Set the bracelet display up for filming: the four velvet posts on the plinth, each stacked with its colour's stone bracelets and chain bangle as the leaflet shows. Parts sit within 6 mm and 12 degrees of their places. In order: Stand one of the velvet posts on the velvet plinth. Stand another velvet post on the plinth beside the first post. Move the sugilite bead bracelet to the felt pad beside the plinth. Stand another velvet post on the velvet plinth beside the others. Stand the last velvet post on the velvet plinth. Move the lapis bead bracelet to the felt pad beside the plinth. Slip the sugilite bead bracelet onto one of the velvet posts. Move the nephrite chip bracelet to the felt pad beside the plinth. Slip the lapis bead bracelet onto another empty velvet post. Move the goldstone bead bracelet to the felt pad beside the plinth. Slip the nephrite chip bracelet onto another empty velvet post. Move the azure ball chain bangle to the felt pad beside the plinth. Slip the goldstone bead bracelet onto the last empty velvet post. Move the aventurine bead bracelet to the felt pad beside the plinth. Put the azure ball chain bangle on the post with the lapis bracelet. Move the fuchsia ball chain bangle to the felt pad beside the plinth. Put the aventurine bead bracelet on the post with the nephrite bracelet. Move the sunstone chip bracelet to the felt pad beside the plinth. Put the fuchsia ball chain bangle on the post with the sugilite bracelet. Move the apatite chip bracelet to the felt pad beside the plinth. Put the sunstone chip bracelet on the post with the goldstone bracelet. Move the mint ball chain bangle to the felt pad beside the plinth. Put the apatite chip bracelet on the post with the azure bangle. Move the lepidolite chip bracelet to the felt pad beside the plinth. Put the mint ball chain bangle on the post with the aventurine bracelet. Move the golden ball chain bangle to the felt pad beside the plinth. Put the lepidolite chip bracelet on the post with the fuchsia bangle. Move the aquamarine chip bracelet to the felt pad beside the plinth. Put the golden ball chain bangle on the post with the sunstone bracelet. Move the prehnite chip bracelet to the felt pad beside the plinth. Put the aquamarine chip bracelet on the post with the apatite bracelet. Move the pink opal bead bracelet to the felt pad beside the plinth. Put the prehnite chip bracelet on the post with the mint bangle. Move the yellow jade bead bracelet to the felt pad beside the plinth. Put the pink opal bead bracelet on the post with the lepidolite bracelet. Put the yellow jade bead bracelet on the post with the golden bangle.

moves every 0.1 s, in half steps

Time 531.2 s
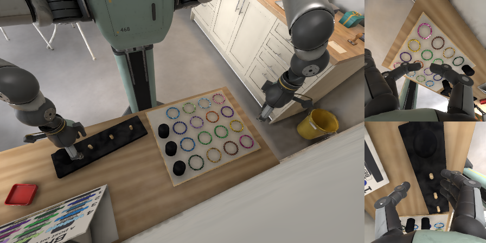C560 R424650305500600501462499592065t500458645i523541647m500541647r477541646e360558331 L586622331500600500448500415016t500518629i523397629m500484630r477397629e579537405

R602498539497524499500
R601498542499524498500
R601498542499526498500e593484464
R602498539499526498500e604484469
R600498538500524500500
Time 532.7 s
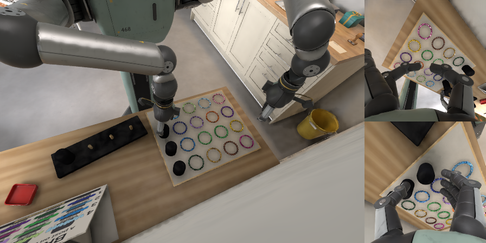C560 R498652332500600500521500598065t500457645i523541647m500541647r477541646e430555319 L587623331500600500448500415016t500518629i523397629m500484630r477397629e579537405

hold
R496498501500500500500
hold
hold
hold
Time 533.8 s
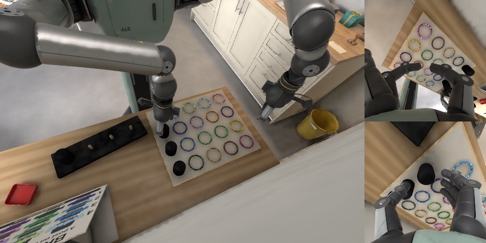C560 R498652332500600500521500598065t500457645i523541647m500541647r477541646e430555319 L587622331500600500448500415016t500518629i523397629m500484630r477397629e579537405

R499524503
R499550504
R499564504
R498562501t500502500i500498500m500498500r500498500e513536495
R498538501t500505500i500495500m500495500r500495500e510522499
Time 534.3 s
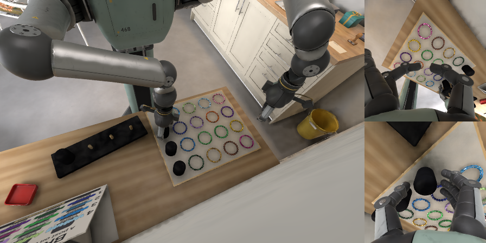C560 R498665332500600500521500598065t500458645i523541647m500541647r477541646e433562318 L587623331500600500448500415016t500518629i523397629m500484630r477397629e579537405

R496514501t500509500i500491500m500491500r500491500e502506499
R497500503t500511500i500489500m500489500r500489500
Rt500512500i500489500m500489500r500489500
Rt500512500i500489500m500489500r500489500
Rt500502500i500500499m500499500r500501500
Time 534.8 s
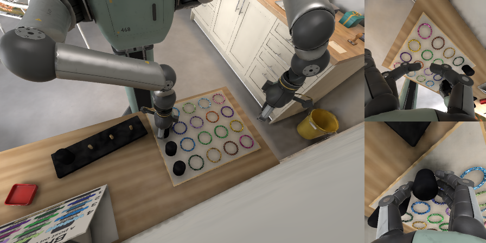C560 R498666332500600500521500598045t500468645i523528647m500531647r477528647e433563318 L587622331500600500448500415016t500518629i523397629m500484630r477397629e579537405

Rt500506498i500501499m500496498r500501499
Rt500510497i500499499m500492498r500500499
R496496501t500511497r500497499
R485484499500496500500t500512497i500494499m500488498r500495499
R468470494500492500500m500486497r500495499
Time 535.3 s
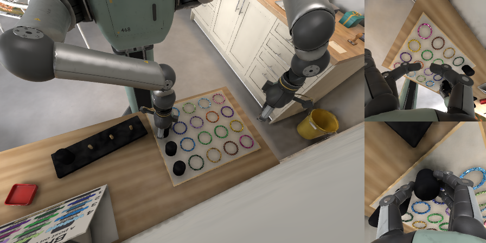C560 R497665332500600500520500598044t500471645i523525646m500533647r477525645e432562318 L587623331500600500448500415016t500518629i523397629m500484630r477397629e579537405

R438466485500480500500t500511497i500495499m500485497
R409468480502470499500t500512497r500497500
R395470477502466499500m500485497
R392474475500466500500
R395478477500466500500e397480508
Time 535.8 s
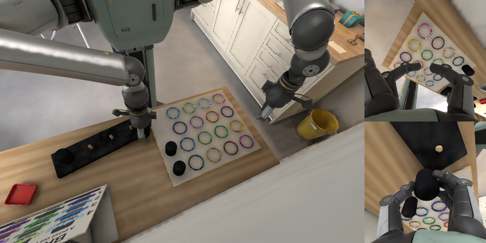C560 R477658327501600500497500600043t500471645i523524646m500532647r477523646e407555316 L586622331500600500448500415016t500518629i523397629m500484630r477397629e579537405

R395482477501464502500e394482513
R395488477501464502500e398494518
R393496477501466502500e396504523
R391498478501466502500e396510529
R396498478501466502500e400514534
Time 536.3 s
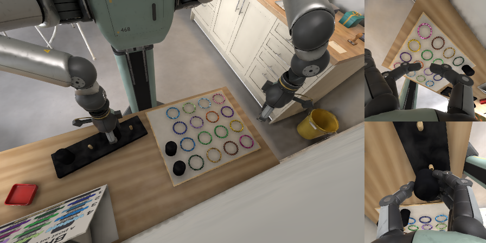C560 R448655320500600500465500594043t500471645i523524646m500532647r477523646e377554322 L587622331500600500448500415016t500518629i523397629m500484630r477397629e579537405

R411498480500470500500e417514535
R429500484500476500500
R457498491501486502500
R485498499
hold
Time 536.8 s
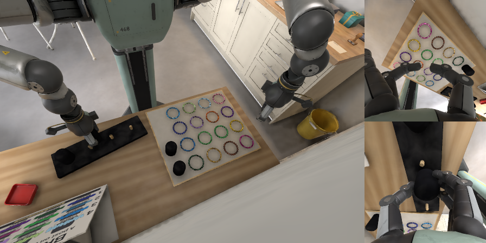C560 R429655315500600500446500584043t500471645i523524646m500532647r477523646e362557329 L586622331500600500448500415016t500518629i523397629m500484630r477397629e579537405

R501498502
hold
hold
hold
hold
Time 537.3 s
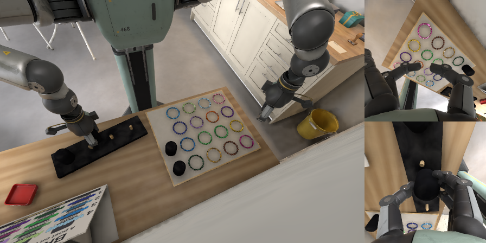C560 R429655315500600500446500584043t500471645i523524646m500532647r477523646e362557329 L586622331500600500448500415016t500518629i523397629m500484630r477397629e579537405

R503498503
hold
hold
hold
R486496490
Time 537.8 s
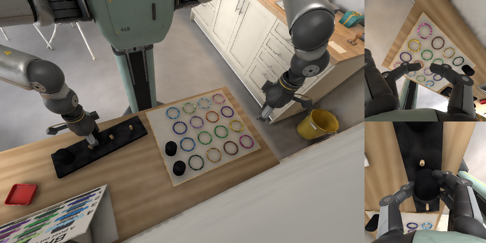C560 R429655315500600500446500584043t500471645i523524646m500532647r477523646e362557329 L586622331500600500448500415016t500518629i523397629m500484630r477397629e579537405

R473494477
R470502474
R476512479
R486518490
R496522499t500509498i500498500m500488498
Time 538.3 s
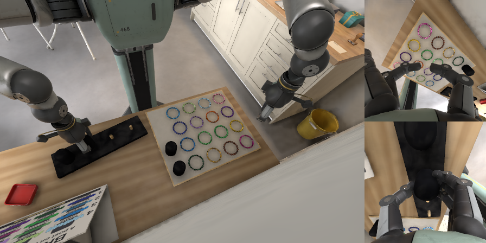C560 R423658310500600500446500584043t500471645i523524646m500532647r477523646e358560331 L586622331500600500448500415016t500518629i523397629m500484630r477397629e579537405

R501526502t500503500i500499500m500496500r500499500
R501530502t500499500i500501500m500501500r500501500
R501520502
R499508503i500501500m500501500r500501500
Rt500500499i500501500r500501500
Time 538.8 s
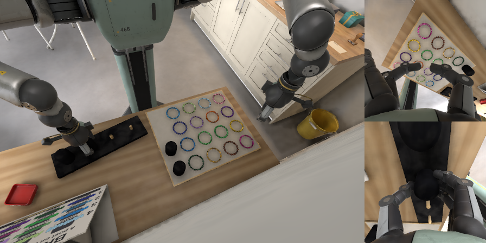C560 R424663310500600500446500584047t500469645i523525646m500534647r477524646e359562330 L586622331500600500448500415016t500518629i523397629m500484630r477397629e579537405

Rr500501500
R501498504
hold
Rt500499500i500502500m500501500r500502500 L499500504
Rt500495500i500506500m500504499r500506500 L498508511
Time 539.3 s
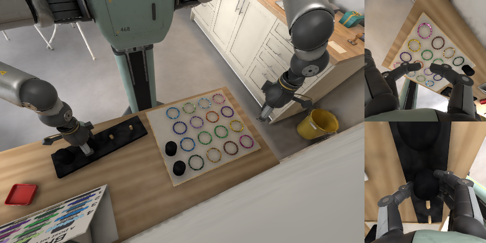C560 R424663310500600500446500584049t500468644i523527646m500535647r477526646e359563330 L586623331500600500448500415016t500518629i523397629m500484630r477397629e579537405

R499494503t500497500i500505500m500501499r500505500 L496516520502498499500
R501474502t500495500i500507500m500503499r500507500e503482503 L494526532502496499500
R505454502500502500500t500493501i500509501m500506500r500509501 L492536539502496499500
R529446511500510500500t500492500i500510500m500508500r500510500 L492544545501496497500
R557450519500518500500t500494500i500507500m500505500r500507500 L490548550503496497500
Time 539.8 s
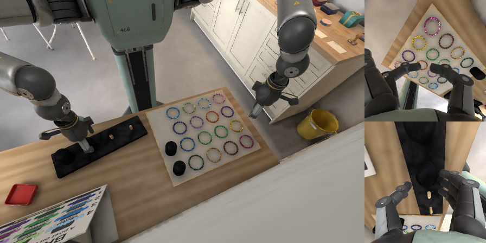C560 R428654311500600500450500587064t500460645i523539647m500542647r477538646e360558330 L584632341502600502450503413016t500518629i523397629m500484630r477397629e584540411

R582468525500524500500t500497500m500501500r500504500 L490550552504494499500
R598488528500528500500m500498500 L490552552504494499500
R603498530500528500500e603478461 L490552550504496499500
R605498530498528501500 L488550551504496499500
R604498526497528499500 L488548551504494499500
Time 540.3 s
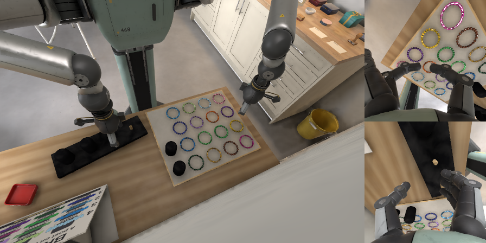C560 R455652318499600500474500597065t500458645i523541646m500541647r477541646e384552321 L581646354503600506455506411016t500518629i523397629m500484630r477397629e591547417

R606498519499528498500 L488548553504494499500
R603498505499526498500 L488548551504494499500e513518513
R603500492499526498500 L487550549504496499500
R604500482499528498500 L487550549504496499500
R602498478499528498500e599506504 L488550551504494499500
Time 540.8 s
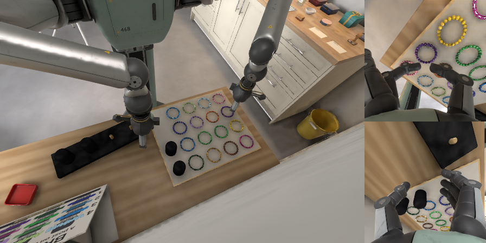C560 R484652317500600500500500600065t500458645i523541646m500541647r477541647e412553317 L578660368504599509459510409016t500518629i523397629m500484630r477397629e595553422

R604496475499528498500 L487548549504494499500e515538512
R598498477499526498500 L490540544504496499500e515540514
R585498482497522499500 L491534537
R566498484497518499500 L491528530501498497500
R537498490 L492516520
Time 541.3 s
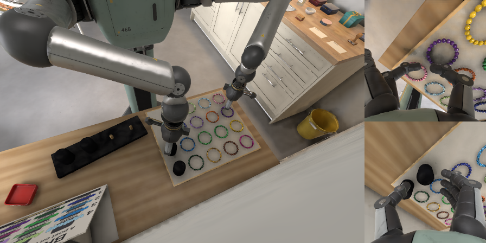C560 R507651311500600500521500598065t500458645i523541646m500541647r477541647e436555321 L577671378505599512462513408016t500518629i523397629m500484630r477397629e598561426

R509500497 L494504508
R497498499
L496498501
hold
hold
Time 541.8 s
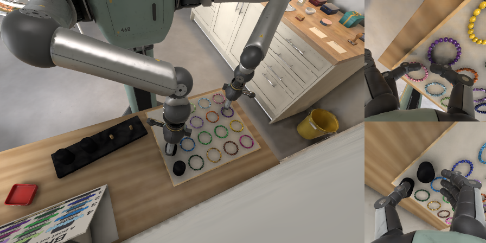C560 R508651311500600500521500598065t500458645i523541646m500541647r477541646e438556321 L576671378505599512462513408016t500518629i523397629m500484630r477397629e599561427

hold
hold
R494498500 L496496499
hold
R494500502
hold
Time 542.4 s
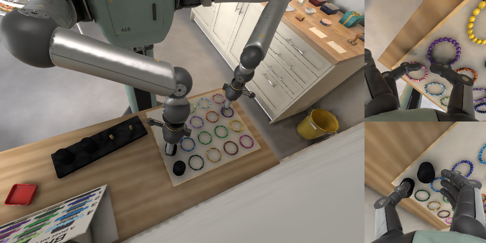C560 R507652311500600500521500598065t500458645i523541646m500541647r477541647e437556321 L576671378505599512462513408016t500518629i523397629m500484630r477397629e598561426

hold
R497524503 L507510496
R496552506500502500500 L516520490
R495568504 L518530490e502526487
R496562501500500500500t500502500i500498500m500498500r500498500 L513534494500498500500t500499500m500502500e502532489
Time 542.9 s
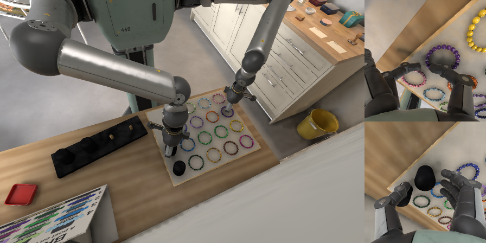C560 R507659312500600500522500598065t500458645i523541646m500541647r477541647e438561320 L579674376505599512462513408016t500518629i523397629m500484630r477397629e599564425

R497540503t500505500i500495500m500495500r500495500 L506524500t500495500m500505500e502526495
R497514503t500509500i500491500m500492500r500491500 L501508502500500500500
Rt500511500i500489500m500490500r500489500 Lm500505500
Rt500512500i500489500m500489500r500489500 Lt500498502m500505500
Rt500512500i500489500m500488500r500489500 Lt500501502m500501500
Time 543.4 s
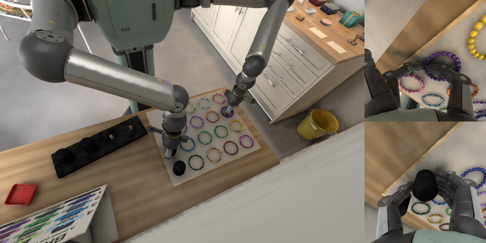C560 R507667312500600500521500598048t500466645i523531646m500532647r477531647e439565320 L580678375505599512463513408006t500513627i523397629m500489631r477397629e599567425

Rt500501500i500501500m500499500r500501500 Lt500499500i500502502m500506496r500502502
Rt500505498i500501499m500496498r500501499 Lt500495497i500506505m500513491r500506505
Rt500510497i500500499m500493498r500499499 Lt500491495i500506505m500518487r500506505
Rt500512497i500497499 Li500506505m500516489r500506505
Rt500512497i500495499m500489498r500495499 Lt500490496i500506505m500517490r500506505
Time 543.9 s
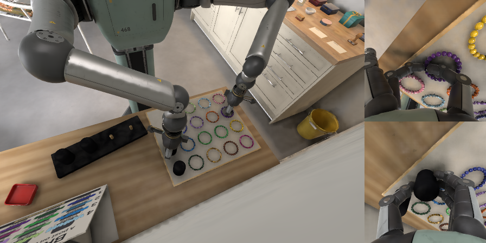C560 R507667312500600500521500598044t500470644i523526646m500533647r477526646e439565320 L580678375505599512463513408003t500512626i523403634m500492629r477403634e599567425

Rt500512497m500487497r500495499 L498498505i500507505r500507505
R492488503500498500500i500496500m500486497 L491482503i500507505r500507505
R487480505500496500500 L477466501501496502500t500490494i500507504r500507504
R477478506500494500500i500498500 L443460494501488504500i500507504r500507504
R465482510500490500500 L412466490501482504500
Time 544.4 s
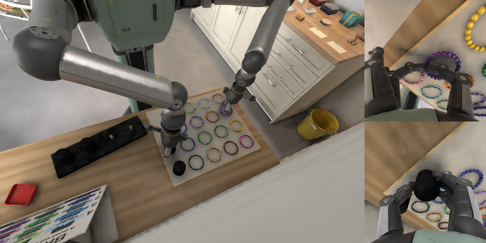C560 R505664312500600500519500598044t500471644i523523646m500533647r477525646e436562319 L575672375503599512466513407002t500512628i523414641m500492630r477414641e599565424

R451486512502482499500 L394474487502478506500i500506503r500506503
R441490514502478499500 L392482486502476506500e479490446
R439492514500478500500 L394490487502476506500i500505502r500505502
R440490516500478500500e454480495 L392496486501476508500
R443488517500478500500 L392498488501476508500
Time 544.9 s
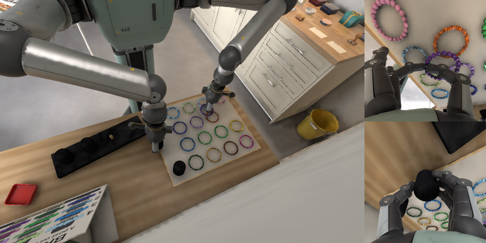C560 R490661316500600500500500600044t500471644i523523646m500533647r477525646e423558317 L546669371495599514487513402002t500512628i523421644m500492630r477421644e593564410

R444488517500478500500 L394498487498478507500i500502501r500502501
R444490515501478502500 L394500487498478507500
R442490516503478501500 L392500488499476509500
R442490516502478499500 L392498488499476509500e459512442
R444490515500478500500 L393498490498476507500
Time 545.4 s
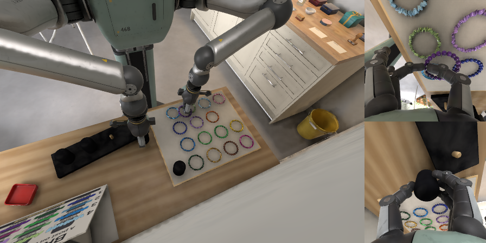C560 R477659319500600500481500598043t500471644i523523646m500533647r477525646e408554316 L520669368487599511506512401002t500512628i523423645m500492630r477423645e584567395

R444488515500478500500 L393498490498476507500
R443488517501478502500 L395500489498476507500
R443490517501478502500 L394502487498476507500
R444488517500478500500 L392504488498478507500
R448490515500478500500 L395504489498478505500e435518446
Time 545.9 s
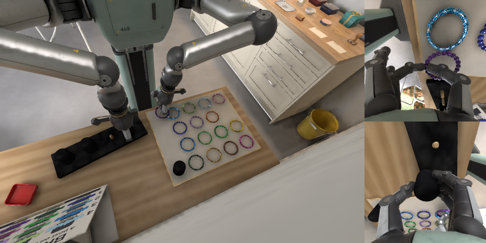C560 R460656324500600500459500591043t500471644i523523646m500533647r477525646e393552318 L488669364479598506529512405002t500512628i523423645m500492630r477423645e569573379

R452490514501480502500e458492512 L399504490496476506500e433516451
R458492512503484501500e462492513 L413504492496480506500
R466490512500486500500 L430504494498484505500
R480494509 L460502499
R493496504501498502500 L487498500
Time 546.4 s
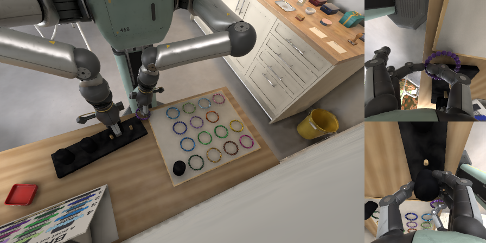C560 R449654326501600500446501584043t500471644i523523646m500533647r477525646e383550322 L467671362475597500543511411002t500512628i523423645m500492630r477423645e554577369

R499498503 L501498502
hold
hold
hold
Lt500489492m500516490
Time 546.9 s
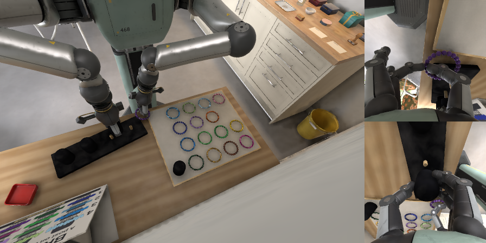C560 R449654326500600500446500584043t500471644i523523646m500533647r477525646e383550322 L467671362475597500543511411002t500512628i523423645m500492630r477423645e554577369

hold
R503498503 L503500503
R506498504
R506498504 L503498503
hold
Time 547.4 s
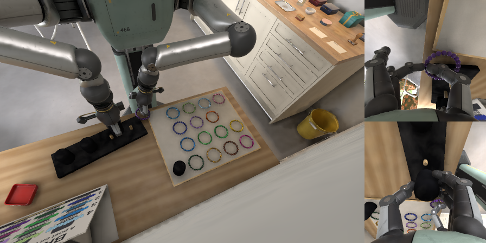C560 R450654326500600500446500584043t500471644i523523646m500533647r477525646e384550321 L467671362475597500543511411002t500512628i523423645m500492630r477423645e554577369

hold
R483498493 L505520490
R468500486 L509536478t500492494m500512493
R467506484 L507528483t500497498m500505498
R472514486 L502510495t500501500m500501500
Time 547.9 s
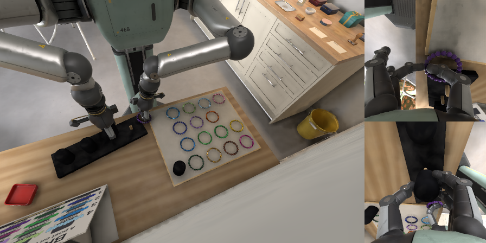C560 R444655323500600500446500584043t500471644i523523646m500533647r477525646e378552323 L468676358475597500543511411003t500512627i523423645m500491631r477423645e554581370

R485520494 Lm500500499
R496524501t500509498m500489498r500497499 Lt500502500m500500499
R501528504t500503500i500499500m500496500r500499500 Lm500499499
R501530504t500499500i500501500m500501500r500501500 Lt500504501m500497500
R501520504 Lt500506501i500492496m500493500r500492496
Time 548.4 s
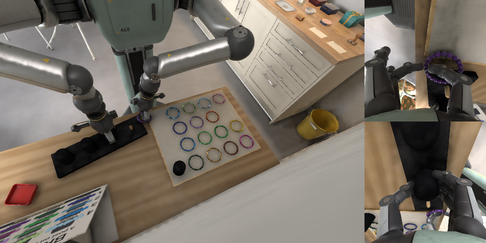C560 R442663322500600500446499584046t500469645i523523646m500534647r477525646e378556322 L469676358475597500543511411009t500515628i523422645m500489630r477422645e555581370

R501508504i500502500m500501500r500501500 Li500484491r500484491
Rt500500499r500501500 Lt500502501i500483490m500496500r500483490
Li500485490m500499500r500485490
Li500490492r500490492
R501498502t500501500 Li500493494r500493494
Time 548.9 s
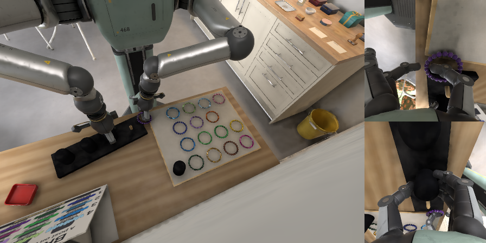C560 R442663322500600500446500584048t500468644i523525646m500534647r477526646e378557321 L469676358475597500543511411017t500518629i523402633m500484630r477402633e555581370

Rt500499500i500502500m500502500r500502500 L501496502
Rt500496501i500504500m500504500r500504500 L505482502
R501494502t500498500i500502500m500502500r500502500 L509468501
R501474504t500496500i500506500m500504499r500506500 L518470498500506500500
R503452503t500493500i500511500m500507499r500509500e495472510 L527482497501512497500
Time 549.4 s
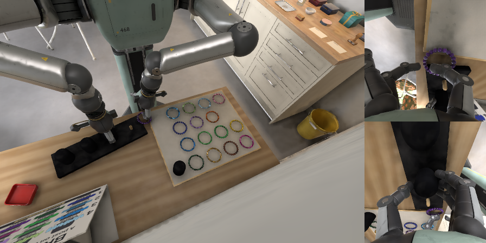C560 R442660322500600500446500584055t500465644i523530646m500538647r477531646e377556322 L471671358475597501541511409017t500518629i523398629m500484630r477398629e557578371

R517432501500510500500t500492501i500512501m500508500r500511501e506458511 L539492497502520495500
R537424498500520500500t500493500m500504500 L547496495502526493500
R570446495500524500500t500496500m500501500 L551498493502528493500r500499500
R596478491498526501500i500502500m500498500r500502500 L549498494502528493500
R607494487498528501500 L549498494502528493500
